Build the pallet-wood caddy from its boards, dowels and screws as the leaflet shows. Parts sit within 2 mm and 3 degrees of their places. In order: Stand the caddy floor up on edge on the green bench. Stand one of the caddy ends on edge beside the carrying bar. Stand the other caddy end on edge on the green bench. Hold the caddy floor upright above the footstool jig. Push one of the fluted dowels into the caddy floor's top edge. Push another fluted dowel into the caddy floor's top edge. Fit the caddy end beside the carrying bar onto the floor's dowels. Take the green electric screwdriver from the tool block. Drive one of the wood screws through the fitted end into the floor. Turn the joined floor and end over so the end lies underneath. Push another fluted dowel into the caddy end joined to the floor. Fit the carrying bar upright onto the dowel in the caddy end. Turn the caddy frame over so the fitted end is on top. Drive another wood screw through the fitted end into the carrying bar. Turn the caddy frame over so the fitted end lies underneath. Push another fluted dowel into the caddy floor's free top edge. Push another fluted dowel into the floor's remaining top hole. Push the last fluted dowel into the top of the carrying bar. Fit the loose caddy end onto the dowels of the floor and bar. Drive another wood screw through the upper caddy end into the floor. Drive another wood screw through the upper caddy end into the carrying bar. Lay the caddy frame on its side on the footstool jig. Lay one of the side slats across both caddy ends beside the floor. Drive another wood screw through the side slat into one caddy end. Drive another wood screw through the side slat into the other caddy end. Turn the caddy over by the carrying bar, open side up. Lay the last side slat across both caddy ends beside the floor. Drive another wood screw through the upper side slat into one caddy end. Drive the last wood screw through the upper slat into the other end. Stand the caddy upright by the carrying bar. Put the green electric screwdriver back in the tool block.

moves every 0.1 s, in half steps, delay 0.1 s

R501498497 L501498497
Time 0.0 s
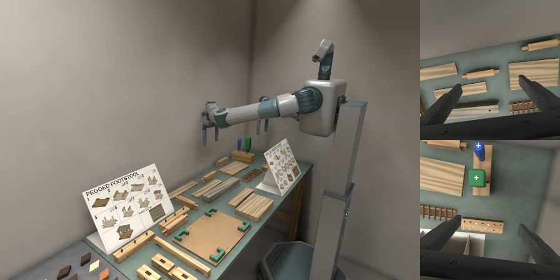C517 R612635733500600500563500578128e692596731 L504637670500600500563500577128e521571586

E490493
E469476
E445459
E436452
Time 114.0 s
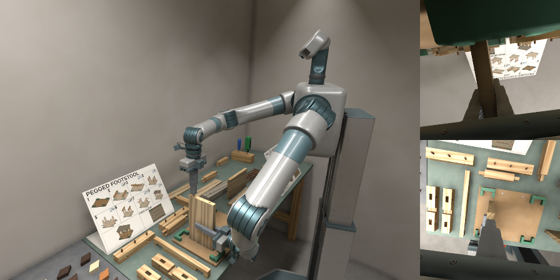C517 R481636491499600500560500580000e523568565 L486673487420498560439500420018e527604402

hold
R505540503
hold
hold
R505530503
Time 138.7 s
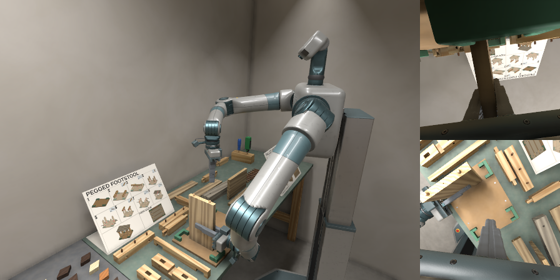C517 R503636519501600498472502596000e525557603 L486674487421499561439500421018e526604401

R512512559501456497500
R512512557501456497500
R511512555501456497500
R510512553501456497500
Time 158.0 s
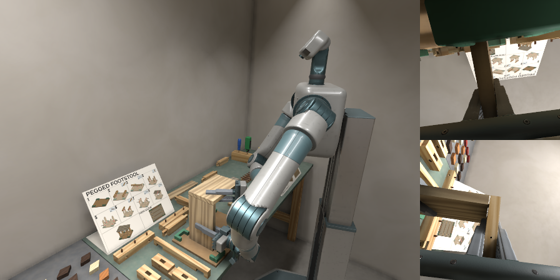C517 R495637488400501505499400499018e570632568 L486674487421499561439501421018e526604402

R503546503507500475500
hold
hold
hold
R503544503507500475500
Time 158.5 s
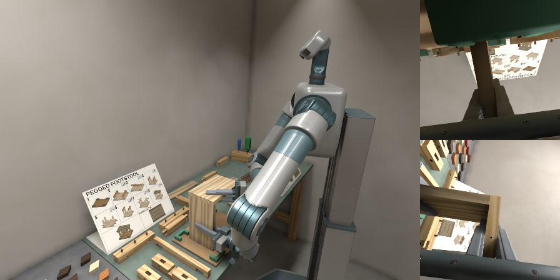C517 R495637488400501505499400498018e570632568 L486674487421499561439500421018e526604401

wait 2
R503538503505500477500
R503532503505500482500
R503520503503500489500
R503508503501500496500
R503502503499500498500
R503498503498500501526
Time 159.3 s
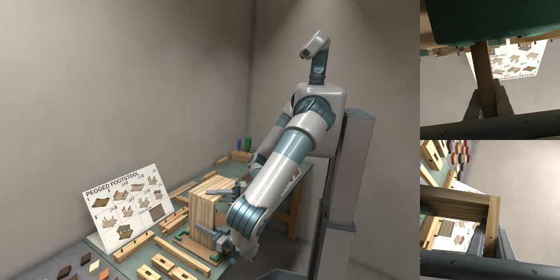C517 R495637488400500505500400499018e570632569 L486674487421499561439500421018e526604401

hold
R503496501498500501500
hold
R504498501
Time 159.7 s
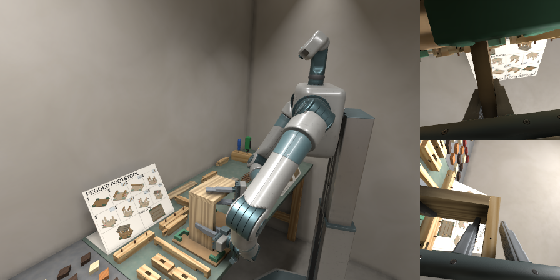C517 R495637488400500505500400500044e570633569 L486674487421499561439499421018e526604401

R509498501
R519498500
R542498499e513506500
R566498498e523512499
R587498498e533518498
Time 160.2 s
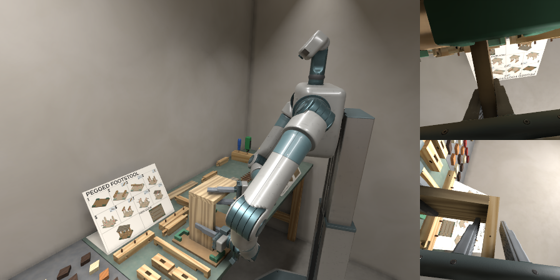C517 R499637488400500505500400500044e573634569 L486674487421499561439500421018e526604401

R600500498e547526496
R604500497e571536492
R599500496e577536492
R580498496e565528492
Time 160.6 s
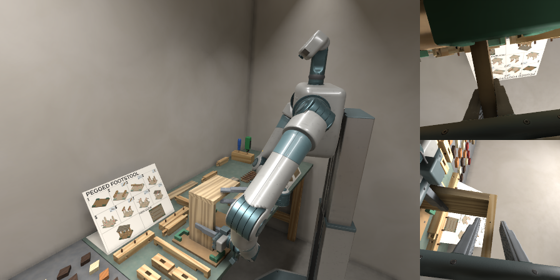C517 R516637487400500505500400500044e583639568 L486674487421499561439499421018e526604401

R558498497e553520494
R531498499e534512496
hold
hold
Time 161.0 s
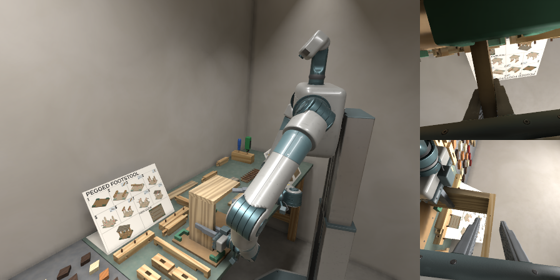C517 R525637486400500505500400500044e590642568 L486674487421499561439499421018e526604402

hold
hold
hold
Re475492500
Re447480498
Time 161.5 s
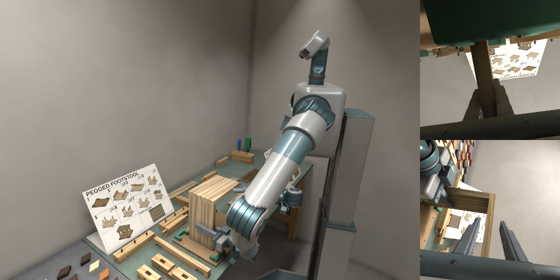C517 R525637487400500505500400500044e590642568 L486674487421499561439499421018e526604402

Re425468494
Re419462490
Re420458485
Re423456482
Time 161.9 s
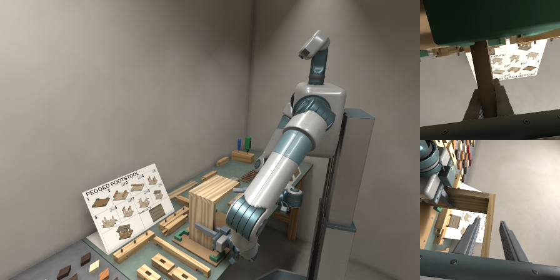C517 R525637487400500505500400500044e580638567 L486674487421499561439500421018e526604401

Re436460482
hold
hold
hold
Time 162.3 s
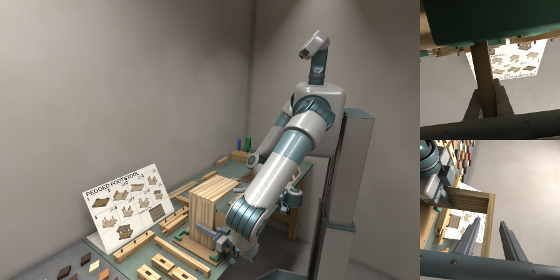C517 R525637487400500505500400500044e569631564 L486674487421499561439500421018e526604401

hold
hold
R508498518496504501526e516512510
R514498538493508504500e539526525
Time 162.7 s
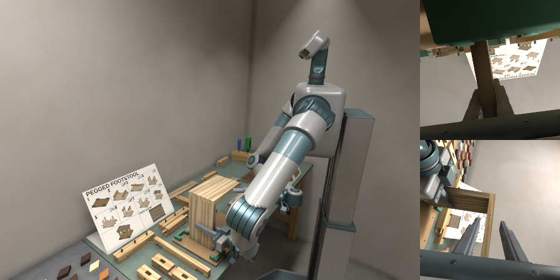C517 R525637487400500506500400501059e569631564 L486674487421499561439499421018e526604401

R525500572487518506500e575546546
R534500601482524510500e607558559
R540502622477530514500e629560564
R543502631476532516500e641554563
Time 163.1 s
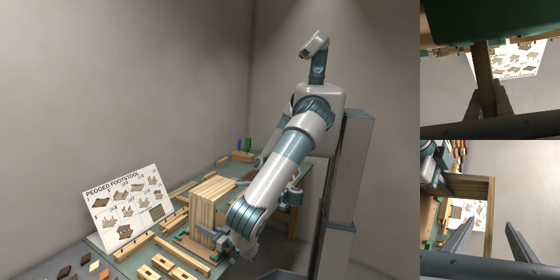C517 R530637502402497518505401510070e585640574 L486674487421499561439499421018e526604401

R544500633476532516500e648544556
R546500632475532514500e649534547
R545500630475532514500e648524537
R543500629475534514500e645516528
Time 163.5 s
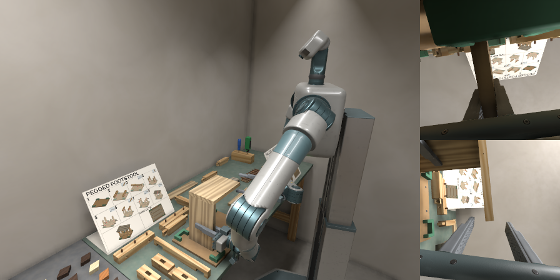C517 R536637522406494535514404522070e604646581 L486674487421499561439499421018e526604402

R541500630475534514500e641508516
R540500628475534514500e638502505
R540498626475534514500e627496498
R540498626475534514500e611490494
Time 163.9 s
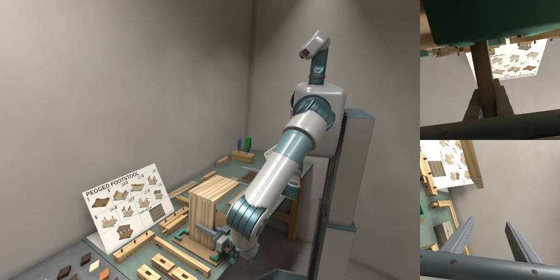C517 R543637547417494556529410533070e635648585 L486674487421499561439499421018e526604401

R537496625475534514500e587488496
R536496623474534512500e564490503
R533494619474534512500e557490495
R533494618474534512500e545492496
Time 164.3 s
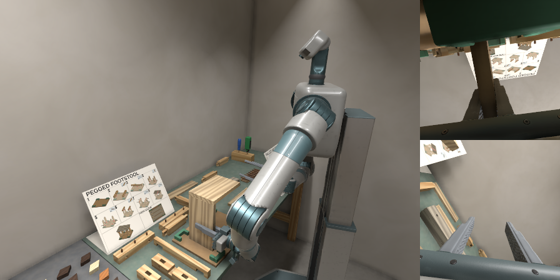C517 R548637565429498570541417539070e646646586 L486674487421499561439499421018e526604402

R532494616474534512500e544490486
R530492616474534512500e536492482
R530492614474536512500e523496486
R527492611474536510500e514498479
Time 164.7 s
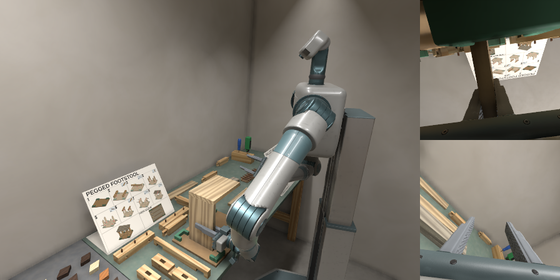C517 R553636586444505583554427541070e654644584 L486674487421499561439499421018e526604402

R526490609474536510500e510500472
R526488609474536512500e499502475
R525488607474534512500e488506476
R523488606474534512500e481508466
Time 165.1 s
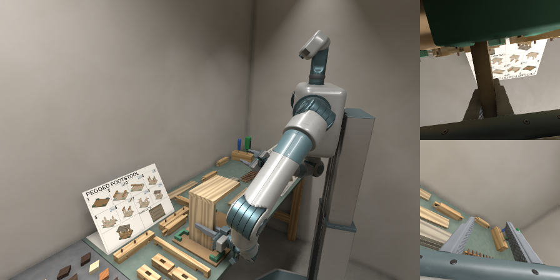C517 R557634605462515591568437538070e656644581 L486674487421499561439499421018e526604402

R523490606474534512500e469510468
R522488604474536512500e456510461
R522488604475536514500e444512461
R520488603475536514500e430514470
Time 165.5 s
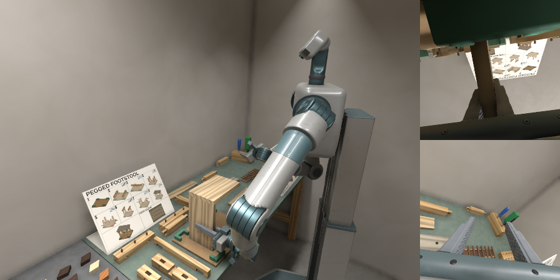C517 R561632626482529594580449531070e650646574 L486673487421499561439499421018e526604402

R520490603473534515500e416514468
R520490603473534515500e401512472
R520490603473534515500e387508466
R521492600474534517500e378504484
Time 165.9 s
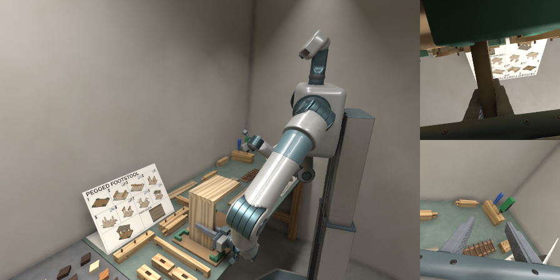C517 R564630644499543590590460520070e635648569 L486673487421499561439499421018e526604402

R519492601474534517500e363500493
R519494601472534517500e361494517
R520494603472532517500e350484524
R522496602472532519500e357476545
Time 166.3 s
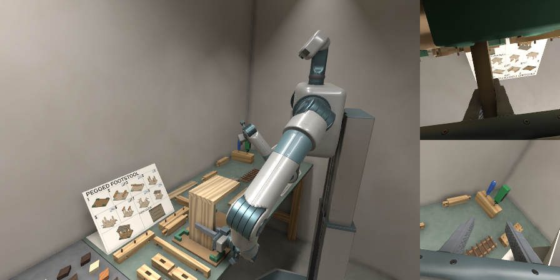C517 R567629660510555583595470508070e618648569 L486673487421499561439499421018e526604402

R520498598472530519500e356468549
R520498596472530519500e354456554
R519500595472528519500e350442556
R519500595472528519500e353430565
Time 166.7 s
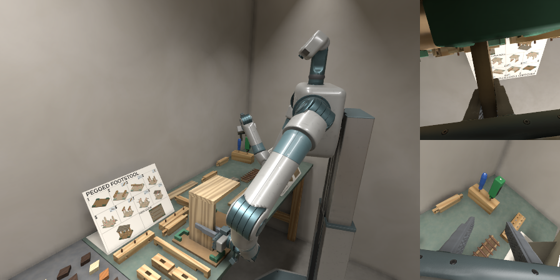C517 R572629679518571568598483492070e587641580 L486673487421499561439499421018e526604402

R519500595472528519500e358418576
R519500595473526521500e368408588
R519502595473526521500e388402602
R519502595471526522500e406396614
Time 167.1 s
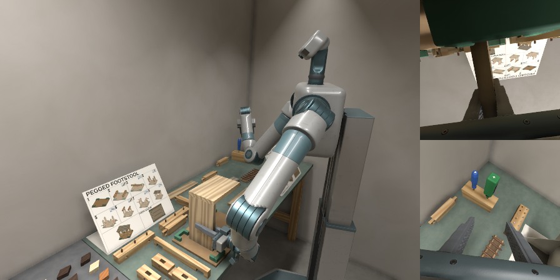C517 R575629693519582554597491479070e569630590 L486673487421499561439499421018e526604402

R520502596471524520500e428392625
R520500598471524520500e443384631
R522502598471524520500e463382635
R520502598469524522500e490388642
